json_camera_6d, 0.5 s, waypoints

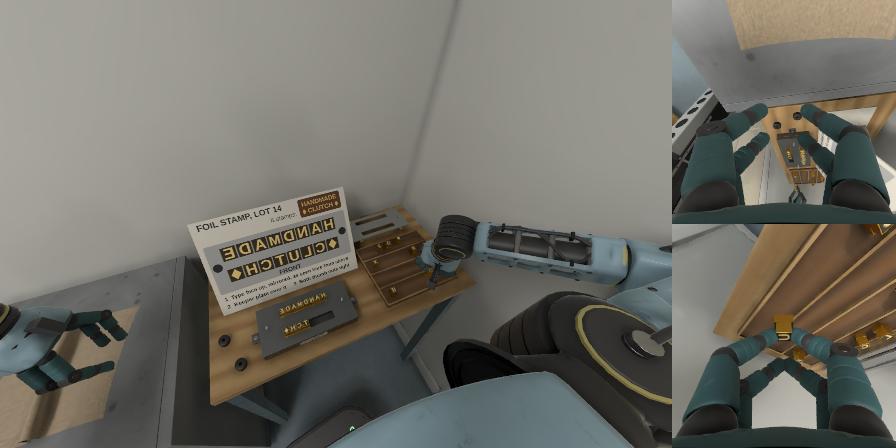R 271 112 627, 19 39 90, -89 -32 33, 8, tips 18 -12 130, 19 13 131, -19 5 128, -19 -5 128. L -407 225 390, 28 63 72, -22 -69 69, 33, tips 19 25 131, 19 -24 131, -19 -24 131, -19 24 131. Base. Head -28 45. Camera 1454, 0 -71 -71
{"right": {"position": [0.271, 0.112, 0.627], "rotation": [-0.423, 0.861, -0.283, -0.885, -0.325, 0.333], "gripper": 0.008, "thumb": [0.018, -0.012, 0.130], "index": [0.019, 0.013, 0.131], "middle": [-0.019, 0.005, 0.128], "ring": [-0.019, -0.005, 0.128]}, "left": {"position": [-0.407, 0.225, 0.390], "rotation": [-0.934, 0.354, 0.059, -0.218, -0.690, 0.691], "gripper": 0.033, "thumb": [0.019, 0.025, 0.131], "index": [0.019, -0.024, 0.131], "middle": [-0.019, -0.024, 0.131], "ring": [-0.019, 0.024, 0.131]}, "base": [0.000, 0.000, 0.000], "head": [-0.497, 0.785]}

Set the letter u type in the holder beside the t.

{"right": {"position": [0.148, 0.135, 0.596], "rotation": [0.347, 0.784, -0.514, -0.936, 0.249, -0.250], "gripper": 0.000, "thumb": [0.018, 0.008, 0.119], "index": [0.019, -0.019, 0.112], "middle": [-0.019, -0.018, 0.113], "ring": [-0.019, 0.017, 0.113]}, "left": {"position": [-0.408, 0.225, 0.391], "rotation": [-0.933, 0.354, 0.060, -0.218, -0.690, 0.690], "gripper": 0.033, "thumb": [0.019, 0.024, 0.131], "index": [0.019, -0.024, 0.131], "middle": [-0.019, -0.024, 0.131], "ring": [-0.019, 0.024, 0.131]}, "base": [0.000, 0.000, 0.000], "head": [-0.497, 0.785]}
